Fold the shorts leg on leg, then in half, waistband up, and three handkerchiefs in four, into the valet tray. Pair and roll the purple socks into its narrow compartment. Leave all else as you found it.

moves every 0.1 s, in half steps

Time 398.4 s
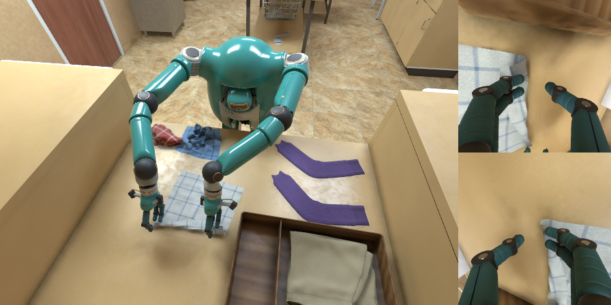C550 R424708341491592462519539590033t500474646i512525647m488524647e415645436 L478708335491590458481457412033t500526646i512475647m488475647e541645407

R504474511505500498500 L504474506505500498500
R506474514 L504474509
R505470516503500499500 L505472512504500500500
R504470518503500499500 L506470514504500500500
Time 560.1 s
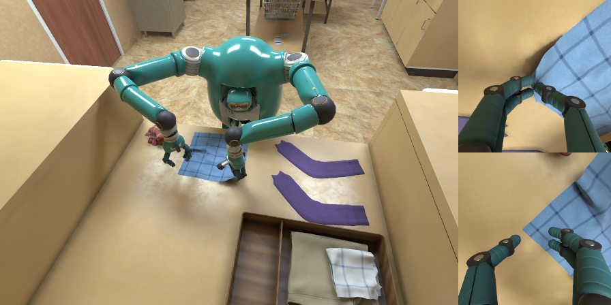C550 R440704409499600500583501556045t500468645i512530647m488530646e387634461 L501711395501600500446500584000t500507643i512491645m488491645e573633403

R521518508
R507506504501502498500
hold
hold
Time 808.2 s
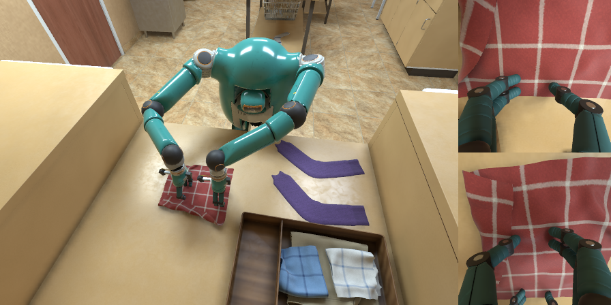C550 R447717380500600500516500599045t500468645i512531647m488530647e414664447 L486717373500600500517500599045t500532645i512470647m488470646e551639405

R500510500 L500510500
L500512500
hold
R501512498 L500512500
R501510498t500501500 Lt500500501
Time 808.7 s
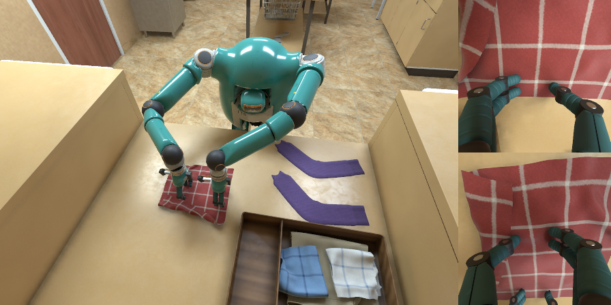C550 R447717380500600500516500599045t500468645i512530646m488530646e414664447 L486717373500600499517501599045t500532645i512470646m488470646e551639405

Li500499500m500499501
L500510500
Lt500501501
Ri500499500
Rm500500501
hold
R500508500501500498500i500500501 L500510500502500501500
Lt500499500i500502500m500502500
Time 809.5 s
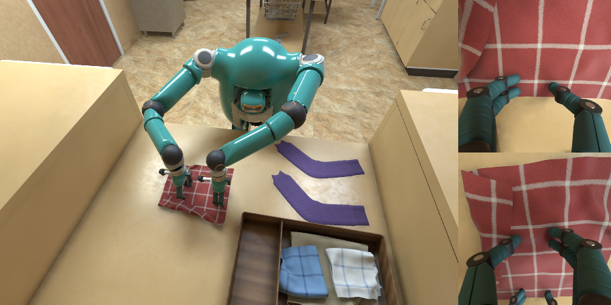C550 R447717380501600500516500599044t500469645i512530646m488530647e414664446 L486717373500600500517500599045t500531646i512469646m488469646e551639405

Rt500506499i500496499m500496499 L500508500t500495499i500504500m500504500
R501508498502500501500t500512497i500491498m500491498 Lt500488497i500508498m500509498
Rt500519494i500485496m500485496 Lt500481494i500514497m500515497
Rt500521493i500483496m500483496 Lt500479493i500517496m500518496
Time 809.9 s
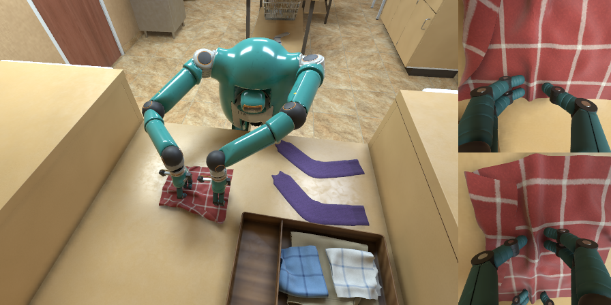C550 R447718380500600501516499599019t500483641i512520644m488519644e415664446 L486718373500600500517500598020t500516642i512479644m488480644e551639404

R499506502t500514496 L502506501500500500500t500485495i500514497
R500504500501500498500t500505500i500494500m500494500 L500506500t500510505i500494503m500494503
R500504500t500498503m500499501 L500506500t500516507i500491504m500488505
R500506500t500496504i500501502m500501502 L499508502500500500500t500513505i500491504m500488505
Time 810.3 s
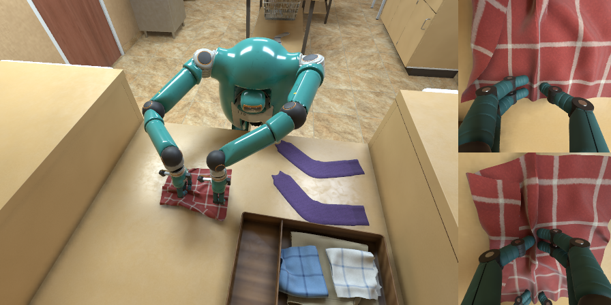C550 R447718380501600501516498599003t500491640i512511643m488511643e415664446 L485717373499600499517501599019t500518644i512481645m488481645e551639404

R500510500502500501500t500495503i500503502m500503502 L502514501t500507503i500494503m500491504
R498512499t500492504i500506503m500506503 Li500497501m500495502
R498514499t500490504i500508503m500508503 L500516500500500500500t500497500i500503500m500502500
R500514500503500499500t500491504i500506503m500506503 L500514500t500490497i500508498m500508498
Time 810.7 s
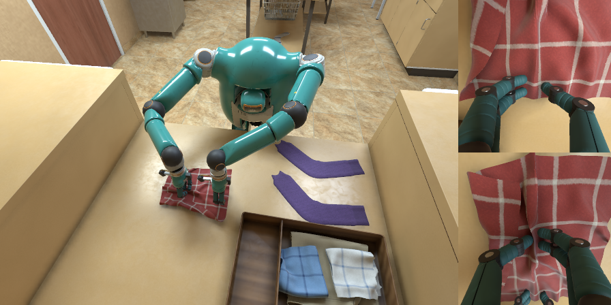C550 R447718380501600502516498599008t500488642i512513644m488513644e415664446 L485717374499600499517502599020t500518644i512481646m488481646e551639405

R500512500t500491504i500506503m500506503 L500512500498500499500t500483493i500514495m500514495
R498512499504500500500t500494504i500503503m500503503 Lt500482492i500516494m500516494
Rt500499501i500500501m500499500 Lt500487494i500512496m500512496
R499510502t500507498i500494498m500493498 L501504498t500492497i500508498
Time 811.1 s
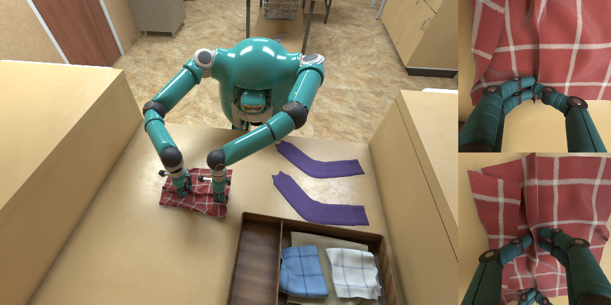C550 R447717379501600503516497599010t500487643i512514646m488514646e416664445 L485718374499600498517502599000t500505639i512493642m488492642e552639404

Rt500515494i500487495m500487495 L501506498m500507499
R499508502t500515493i500487495m500487495 L500508500498500499500t500491497i500507498m500508498
R498506499503500499500t500513494i500489496m500489496 Lt500490496i500508498m500509498
R498506499i500490496m500489496 Lt500489495i500509497
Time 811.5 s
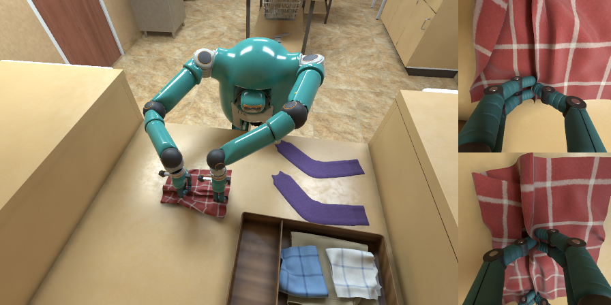C550 R447718380501600504516495599000t500495641i512507643m488508643e416664445 L485718373499600496517504598000t500505641i512493643m488493643e552639404

R498508499 Lm500510497
Rt500512494i500489496m500489496 L502512501500502500500t500488494i500510496
R500510500502500501500 Lm500510496
Rm500488496 L502512501500500500500
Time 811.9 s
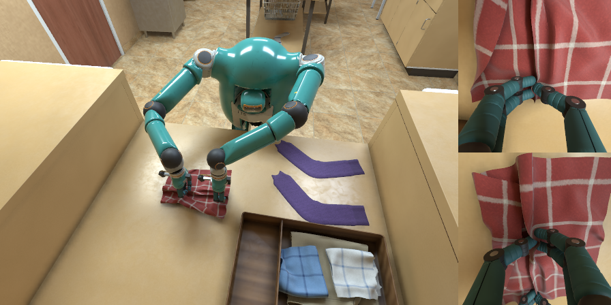C550 R447718380501600505516495599000t500496641i512507644m488507644e416664445 L485718373499600496518504598000t500505641i512494643m488494643e552639404

Rm500488495
Rt500513493i500489495
hold
L500510500
hold
Lt500487494
hold
Lm500511496
Li500511496
Lt500487493
R498508499 L501508498m500512495
R500492500 L500492500i500512495
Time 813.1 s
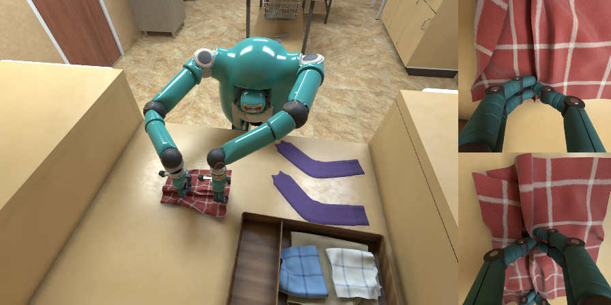C550 R447718380501600505516495599000t500495641i512507644m488507644e416664445 L485718374499600496518504598000t500504642i512494644m488494644e552638404

R500472500 L500472500503500499500
R500454500i500488495 L498452499m500512495
R500446500497500501500m500488495 L500446500500500500500t500486493
R501446503496500500500 L501446503
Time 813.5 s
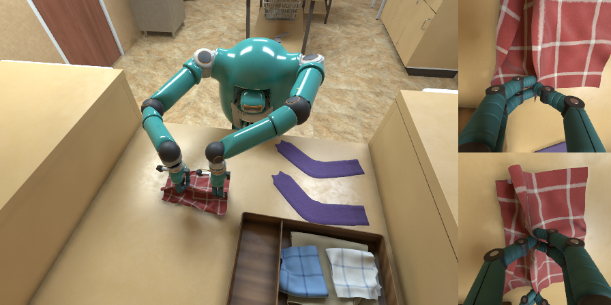C550 R447708380501600504516496599000t500495641i512507644m488507644e416660444 L485708373499600496518504598000t500504642i512494644m488494644e553633404

R501444503493502501500 L501446503497500501500t500485492m500513494
R501442503493502501500t500514493 L499442502i500513494
R500442504493502501500e485454503 L500442504497502501500
R500444504493502501500e484452505 L500442504497502501500
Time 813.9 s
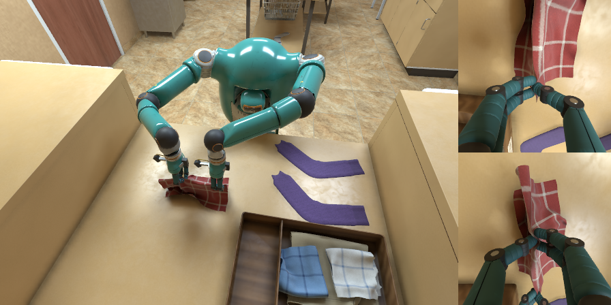C550 R447695380500600498517502598000t500496642i512507644m488507644e413653445 L485695374498600494518506598000t500504642i512494644m488494644e555626404

R500444504492502503500i500487494m500487494e488462505 L501444503496500500500
R501446507495502502500t500514492e490464506 L501444503
R501446507495502502500e491456509 L500446504497502501500
R501450507495502502500e491464509 L500452504
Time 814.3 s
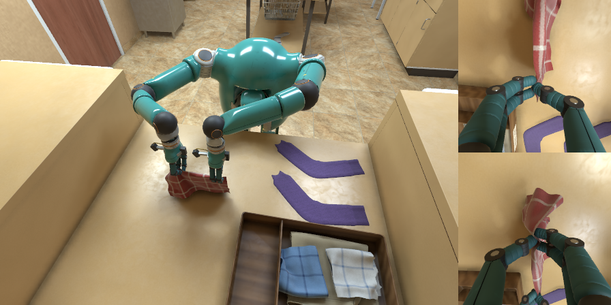C550 R448683381498600492519508598000t500496642i512507644m488507645e410644447 L485683375498600491519509598000t500504642i512494644m488494644e557619406

R502456505495500502500e495474506 L500458504498500499500
R500478504497500501500 L501478503
R500490500498500499500
hold
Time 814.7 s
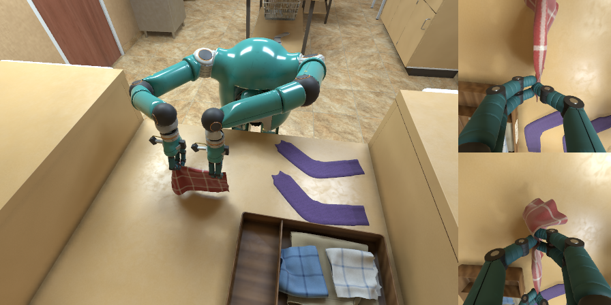C550 R448678382498599490519510598000t500496642i512507644m488507645e409641448 L485678375498600490519510598000t500504642i512494644m488494644e557615407

hold
hold
hold
hold
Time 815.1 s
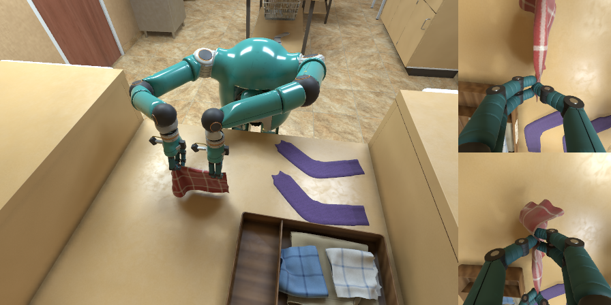C550 R448678382498600490519510598000t500496642i512507644m488507645e409641448 L485678375499600490519510598000t500504642i512494644m488494644e557616407

hold
hold
L500500500499500502500
hold
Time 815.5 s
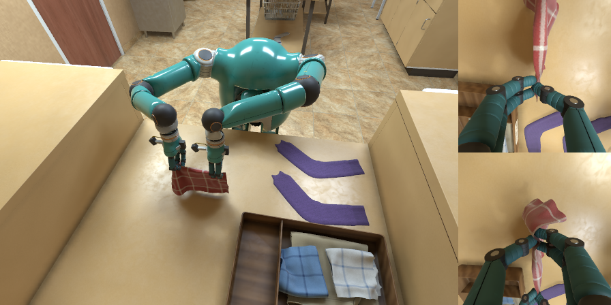C550 R448678382498600490519510598000t500496642i512507644m488507645e409641448 L485678375498599490519510598000t500504642i512494644m488494644e557615406

hold
hold
hold
hold
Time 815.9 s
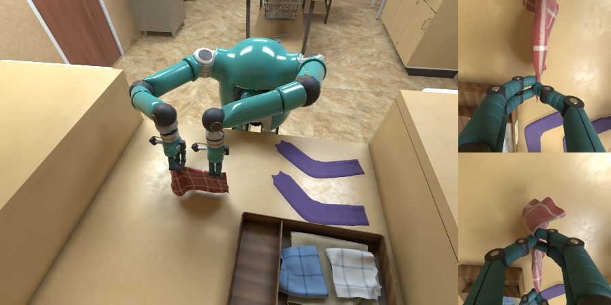C550 R448678382498600490519510598000t500496642i512507644m488507645e409641448 L485678375498599490519510598000t500504642i512494644m488494644e557615406

hold
hold
hold
hold
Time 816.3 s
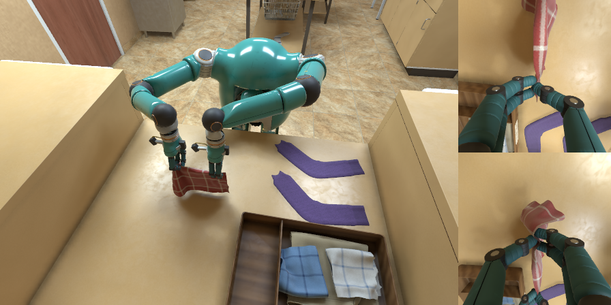C550 R448678382498600490519510598000t500496642i512507644m488507645e409641448 L485678375498599490519510598000t500504642i512494644m488494644e557615406

hold
hold
hold
hold
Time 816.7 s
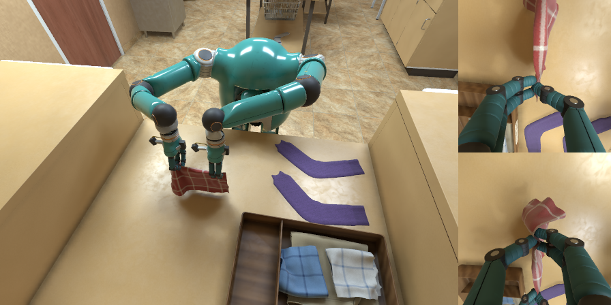C550 R448678382498600490519510598000t500496642i512507644m488507645e409641448 L485678375498599490519510598000t500504642i512494644m488494644e557615406

hold
hold
hold
hold
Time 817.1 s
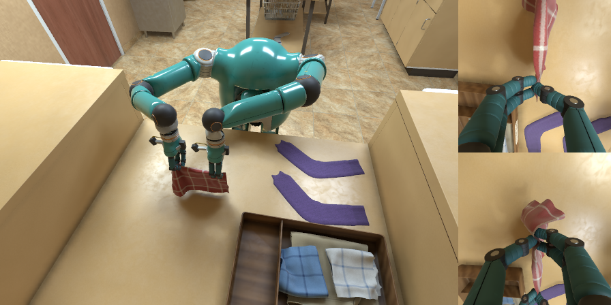C550 R448678382498600490519510598000t500496642i512507644m488507645e409641448 L485678375498599490519510598000t500504642i512494644m488494644e557615406

hold
hold
hold
hold
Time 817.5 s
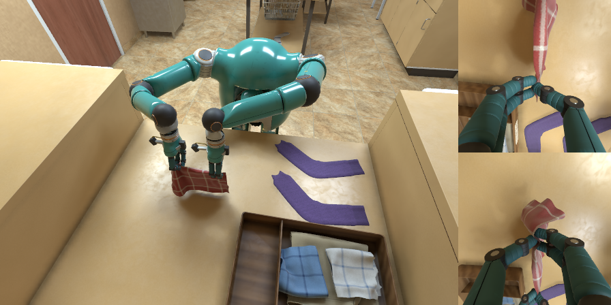C550 R448678382498600490519510598000t500496642i512507644m488507645e409641448 L485678375498599490519510598000t500504642i512494644m488494644e557615406

hold
hold
hold
hold
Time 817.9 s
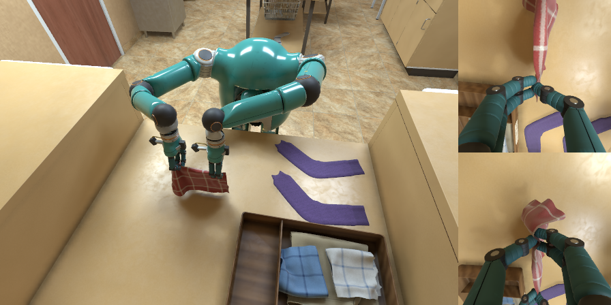C550 R448678382498600490519510598000t500496642i512507644m488507645e409641448 L485678375498599490519510598000t500504642i512494644m488494644e557615406

hold
hold
hold
hold
hold
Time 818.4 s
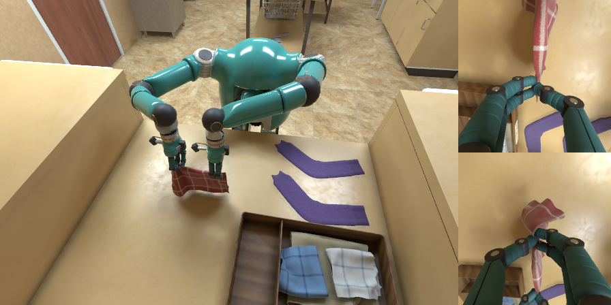C550 R448678382498600490519510598000t500496642i512507644m488507645e409641448 L485678375498599490519510598000t500504642i512494644m488494644e557615406

hold
hold
hold
hold
hold
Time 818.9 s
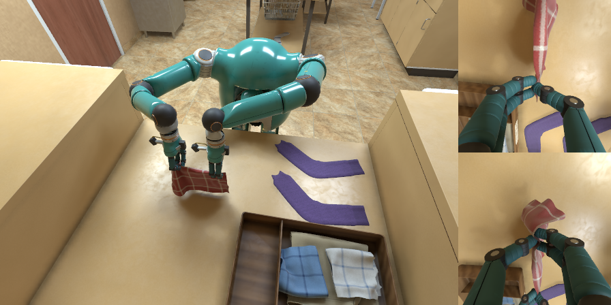C550 R448678382498600490519510598000t500496642i512507644m488507645e409641448 L485678375498599490519510598000t500504642i512494644m488494644e557615406

hold
hold
hold
hold
hold
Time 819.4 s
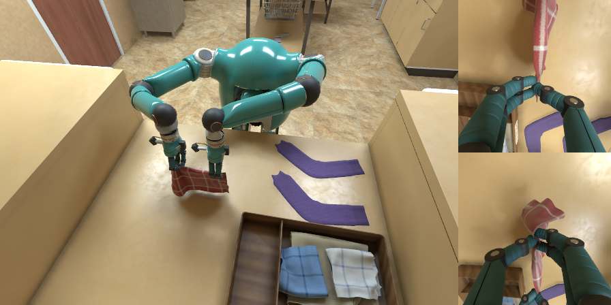C550 R448678382498600490519510598000t500496642i512507644m488507645e409641448 L485678375498599490519510598000t500504642i512494644m488494644e557615406

hold
hold
hold
hold
hold
